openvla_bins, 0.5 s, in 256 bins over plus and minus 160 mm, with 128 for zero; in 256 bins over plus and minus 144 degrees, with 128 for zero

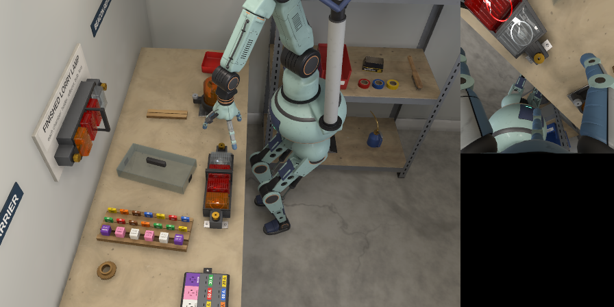R -19 -93 1638, -1 65 76, -31 -72 62, 142, tips 0 -110 130, 71 41 146, -71 41 147. Base. Camera 1323, 0 -65 -76

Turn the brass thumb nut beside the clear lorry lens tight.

150 100 122 128 128 128 255 128 141 134 128 128 128 128 128 128 128 127 128
